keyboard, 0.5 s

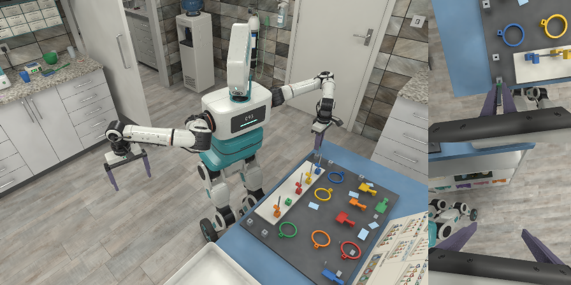R -378 845 785, 0 100 0, -87 0 -50, 128. L 504 987 1118, 2 100 -2, -70 0 -71, 13. Base. Camera 1079, -3 64 77, 100 5 0

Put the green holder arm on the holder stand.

L> a33 r71 s47 x13
